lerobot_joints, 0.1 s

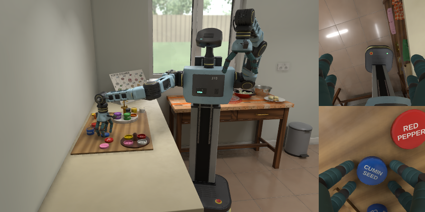R joints 87 11 100 82 92 80 99, 344 -618 34, 0 0 -100, 97 -23 0, 51, tips 18 -34 131, 19 34 131, -19 34 131, -19 -34 131. L joints 146 2 -139 41 -25 111 -64, 499 114 454, 0 0 -100, 0 -100 0, 112, tips 19 66 131, 19 -66 131, -19 -66 131, -19 66 131. Torso joints 642. Base. Camera 1562 -68 605, -94 -16 -30, -17 99 0
{"right_j1.pos": 86.5, "right_j2.pos": 11.1, "right_j3.pos": 100.3, "right_j4.pos": 82.2, "right_j5.pos": 92.3, "right_j6.pos": 80.0, "right_j7.pos": 99.4, "right_grip.pos": 46, "right_thumb_x.pos": 18.4, "right_thumb_y.pos": -33.6, "right_thumb_z.pos": 130.6, "right_index_x.pos": 18.6, "right_index_y.pos": 34.0, "right_index_z.pos": 131.0, "right_middle_x.pos": -18.6, "right_middle_y.pos": 33.8, "right_middle_z.pos": 130.9, "right_ring_x.pos": -18.6, "right_ring_y.pos": -33.6, "right_ring_z.pos": 130.6, "left_j1.pos": 145.6, "left_j2.pos": 1.9, "left_j3.pos": -138.5, "left_j4.pos": 41.3, "left_j5.pos": -25.0, "left_j6.pos": 110.6, "left_j7.pos": -63.9, "left_grip.pos": 100, "left_thumb_x.pos": 18.6, "left_thumb_y.pos": 66.1, "left_thumb_z.pos": 131.0, "left_index_x.pos": 18.6, "left_index_y.pos": -66.1, "left_index_z.pos": 131.0, "left_middle_x.pos": -18.6, "left_middle_y.pos": -66.1, "left_middle_z.pos": 131.0, "left_ring_x.pos": -18.6, "left_ring_y.pos": 66.1, "left_ring_z.pos": 131.0, "t1.pos": 642.4, "forward.pos": 0.0, "left.pos": 0.0, "turn_left.pos": 0.0}

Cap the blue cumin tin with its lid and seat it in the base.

{"right_j1.pos": 85.7, "right_j2.pos": 11.1, "right_j3.pos": 101.2, "right_j4.pos": 82.0, "right_j5.pos": 93.0, "right_j6.pos": 79.0, "right_j7.pos": 99.5, "right_grip.pos": 45, "right_thumb_x.pos": 18.4, "right_thumb_y.pos": -33.4, "right_thumb_z.pos": 130.5, "right_index_x.pos": 18.6, "right_index_y.pos": 34.3, "right_index_z.pos": 131.0, "right_middle_x.pos": -18.6, "right_middle_y.pos": 33.8, "right_middle_z.pos": 130.9, "right_ring_x.pos": -18.6, "right_ring_y.pos": -33.8, "right_ring_z.pos": 130.6, "left_j1.pos": 145.6, "left_j2.pos": 1.9, "left_j3.pos": -138.5, "left_j4.pos": 41.3, "left_j5.pos": -25.0, "left_j6.pos": 110.5, "left_j7.pos": -63.9, "left_grip.pos": 100, "left_thumb_x.pos": 18.6, "left_thumb_y.pos": 66.1, "left_thumb_z.pos": 131.0, "left_index_x.pos": 18.6, "left_index_y.pos": -66.1, "left_index_z.pos": 131.0, "left_middle_x.pos": -18.6, "left_middle_y.pos": -66.1, "left_middle_z.pos": 131.0, "left_ring_x.pos": -18.6, "left_ring_y.pos": 66.1, "left_ring_z.pos": 131.0, "t1.pos": 642.5, "forward.pos": 0.0, "left.pos": 0.0, "turn_left.pos": 0.0}
